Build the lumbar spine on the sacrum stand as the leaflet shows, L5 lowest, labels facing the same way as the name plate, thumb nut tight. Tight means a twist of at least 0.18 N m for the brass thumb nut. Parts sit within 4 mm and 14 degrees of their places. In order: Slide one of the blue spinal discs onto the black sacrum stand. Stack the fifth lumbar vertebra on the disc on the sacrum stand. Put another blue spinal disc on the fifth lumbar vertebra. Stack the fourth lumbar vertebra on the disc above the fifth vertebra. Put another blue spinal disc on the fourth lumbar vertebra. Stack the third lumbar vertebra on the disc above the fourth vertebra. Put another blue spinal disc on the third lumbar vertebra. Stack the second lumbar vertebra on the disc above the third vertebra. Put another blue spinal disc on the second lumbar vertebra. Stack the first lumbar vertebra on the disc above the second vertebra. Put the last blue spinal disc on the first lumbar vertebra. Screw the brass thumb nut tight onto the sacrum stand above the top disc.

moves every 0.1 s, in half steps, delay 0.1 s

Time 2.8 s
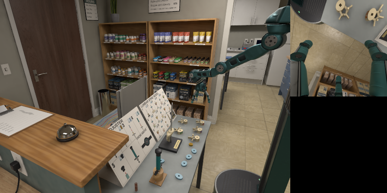C522 R616658604500600500415500552148t500416653i573542653m427542653e641577566

hold
R494510494501508502500t500506500i495497500m505497500
R485524486504522505500t500512500i490494500m510494500
R475534473506540506500t500511500i490494500m510494500
R468540458505554507500t500509500i491495500m509495500
R464534447502564506500t500506500i491495500m509495500
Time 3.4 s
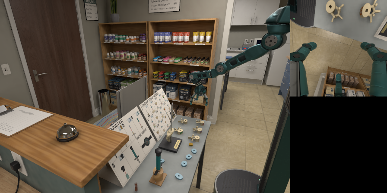C522 R611664599497600504431495572125t500429653i561535653m439535653e641579564

R467524442499568503500t500505500i491495500m509495500
R468512439496570499500t500505500i491495500m509495500
R469502437493570498500t500507500i491495500m509495500
R470492434493568498500t500508500i490494500m510494500
R471482432496568499500t500508500i490494500m510494500
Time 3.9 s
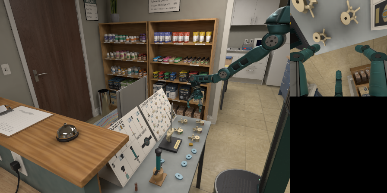C522 R603667585499600503479497598100t500438653i549528653m451528653e643587557

R473472429496570501500t500508500i490494500m510494500
R475464424498570501500t500508500i490494500m510494500
R479458423498568501500t500508500i489494500m511494500
R480452420498568501500t500509500i490494500m510494500
R483452428498564501500t500512500i495497500m505497500
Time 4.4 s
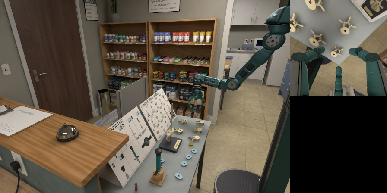C522 R596659565501600501540499592068t500451653i533519653m467519653e653601541

R485458441498554501500t500512500i496498500m504498500
R490470459501538502500
R494482472501524502500t500508497i487492495m513492495
R497490486500514500500t500503500i499500500m501500500
Rt500506499i495497498m505497498
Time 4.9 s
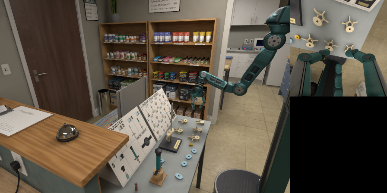C522 R593650553500600500570500571041t500466651i523513651m477513651e660607531

Rt500501501i506503502m494503502
R500500500
hold
B500500503
B500500512
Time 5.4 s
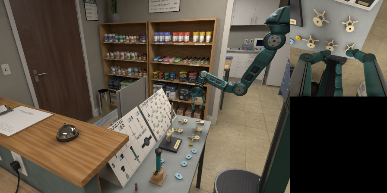C522 R593650553500600500571500570047t500468652i528516653m472516653e660607530

B500500524
B499500537
R497500499 B499500548
R499500496 B499500559
B499500567
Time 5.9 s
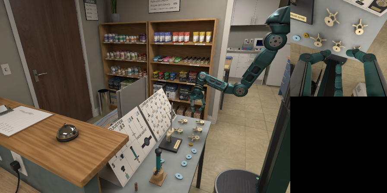C522 R588650537500600500561500580048t500468652i528516653m472516653e657607524

B499500573
B499500577
B498500580
B498500581
B498500581
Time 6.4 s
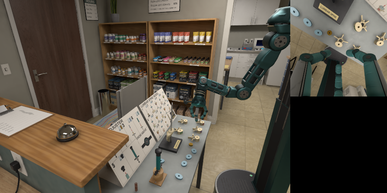C522 R584650503500600500536500593048t500468652i528516653m472516653e654607510

B499500577
B499500572
B499500565
B499500557
B499500547
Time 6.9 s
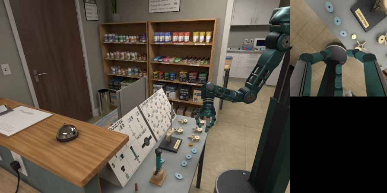C522 R587650475500600500514500599048t500468652i528516653m472516653e654607499

B499500536
B500500524
R499500503 B500500511
B506500505
B519500508
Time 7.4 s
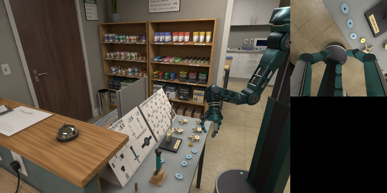C522 R590650464500600500504500600048t500468652i528516653m472516653e654607493

B536500515
B549501522
R488506496499500498500 B556501526
B558501527
B554501524
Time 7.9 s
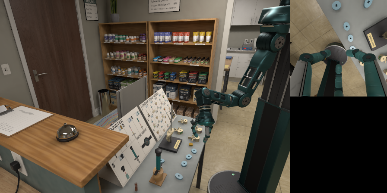C522 R572650452500600500498500600048t500468652i528516653m472516653e637607486

B544501521
B529500514
R508496504 B513500506
hold
hold
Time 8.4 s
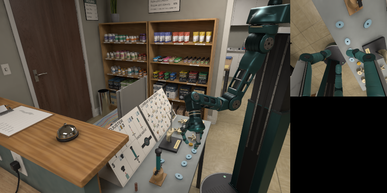C522 R558650441501600500492500600048t500468652i528516653m472516653e619607477

hold
hold
hold
R478508487
R462514476500498500500
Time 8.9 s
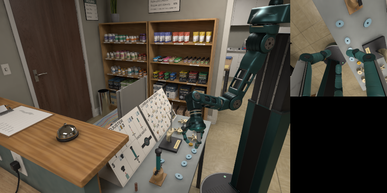C522 R558651440500600500492500600048t500468652i528516653m472516653e619606477

R440522462
R424528453500498500500
R423526451
R437520459
R456514473
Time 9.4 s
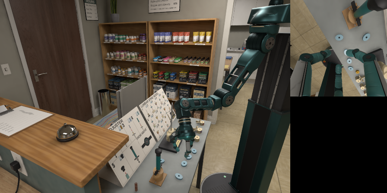C522 R541657430501600500491500600048t500468652i528516653m472516653e601596469

R476506485
R492502494
R497500499501498502500
hold
R499500498
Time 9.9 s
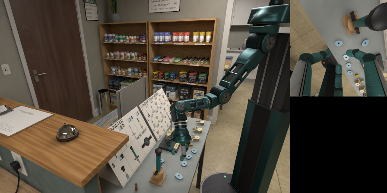C522 R538658428500600500490500599048t500468652i528516653m472516653e597592468

hold
hold
R501504502
R501514502e501514502
R500528500e501532502
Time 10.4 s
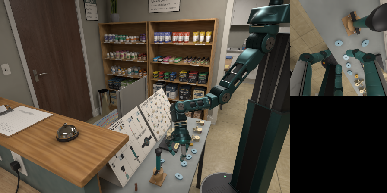C522 R538658428500600501490500599048t500468652i528516653m472516653e597592468

R500542500e500544500
R499552498e500544500
R500556500e498542501
R500550500e500542500
R500542500e500542500
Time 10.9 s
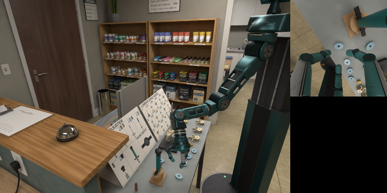C522 R538671428500600501490500599048t500468652i528516653m472516653e597602468

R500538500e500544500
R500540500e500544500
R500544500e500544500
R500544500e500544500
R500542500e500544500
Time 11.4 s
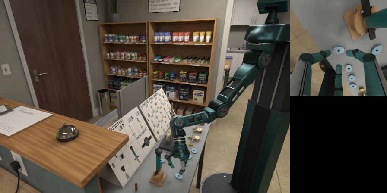C522 R538683428500600500490500599048t500468652i528516653m472516653e597616468

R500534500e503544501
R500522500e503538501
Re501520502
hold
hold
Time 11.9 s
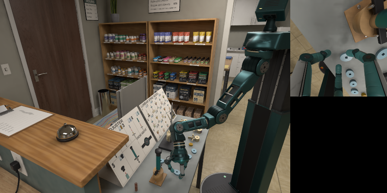C522 R538688428500600500490500599048t500468652i528516653m472516653e598623468

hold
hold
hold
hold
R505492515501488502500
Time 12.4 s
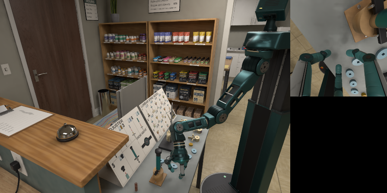C522 R538688428500600500490500599048t500468652i528516653m472516653e597623468

R509482531499472504500
R505474556500456506500
R495472570501450504500
R485492565501460497500
R478516544499476492500
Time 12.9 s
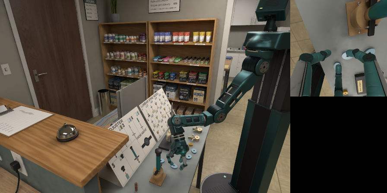C522 R538683441497600500458499591048t500468652i528516653m472516653e596623473

R485526522
R494522506501498497500
R500514500
hold
hold
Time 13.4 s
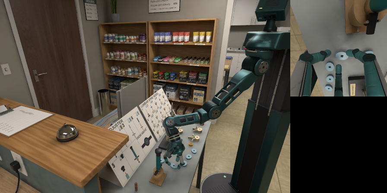C522 R536688444500600500454500589048t500468652i528516653m472516653e591619474

hold
R497506514
R494512524
R495516521
R497520510
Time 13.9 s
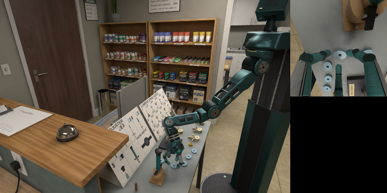C522 R535690447500600500454500589048t500468652i528516653m472516653e590618475

R498524501
R499526498
R501524497500498500500
R500518500
R500510500
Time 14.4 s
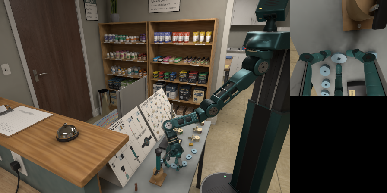C522 R535695447500600500453500588047t500468652i527516652m472516652e587615475

hold
Rt500505500i496498500m504498500
hold
Rt500505500
Rt500505500i496498500m504498500
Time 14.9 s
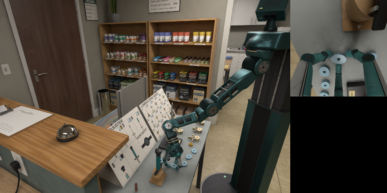C522 R534695447500600500453500588042t500471652i525514652m474515652e587614474

Rt500505500i496498500m504498500
Rt500505500i496498500m504498500
Rt500501500i496498500m499500500
Rt500503499i497498499m503498499
Rt500507497i493496497m507496497
Rt500510496i489494495m512493495
hold
Rt500508497
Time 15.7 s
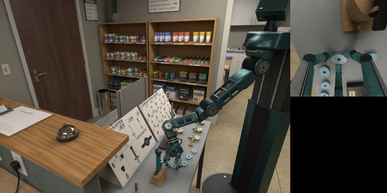C522 R534695447500600500453500588033t500476652i520512652m477513652e587615475

Ri491495496m510494496
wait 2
R503502501e500496500
R503494501e500486500
R501478502e500474500
R500460500t500505499i494497498m507495498e503466501
R500448500i494497498e507464502
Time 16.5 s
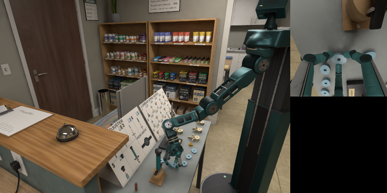C522 R535691447500600500453500588033t500475652i520512652m477513652e587610475

R502446499e507464502
R502452499i494497498m508495497e504460501
R500458500e500456500
R500458500e500456500
R500456500e500456500
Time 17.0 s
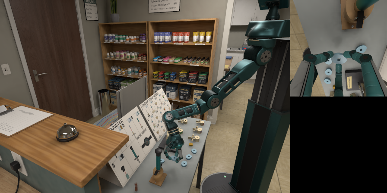C522 R535679447500600500453500588034t500475653i521512652m477513652e588602475

R501456502e500456500
R500458500e498456501
R500456500e500458500
R500458500e500458500
R500460500e500456500
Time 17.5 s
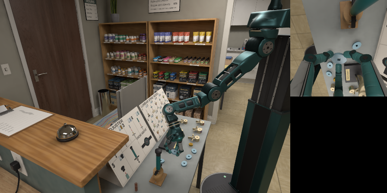C522 R535667447500600500453500588034t500475653i521512652m477513652e588589475

R500462500i493498498e496454499
R500470500i493498498e493448498
R500482500i493498497e493464498
Ri493498497
R500500500i493498497
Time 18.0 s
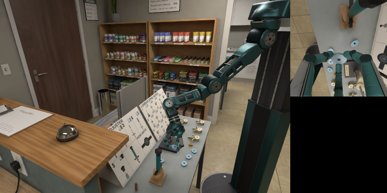C522 R535661447500600500453500588034t500475653i521512652m477513652e587579475

Ri493498498m508495497
Ri493498498m508495497
Ri493498498m508495497
R498488507500506500500i493498498m508495497
R495472517500514500500i493498498m508495497
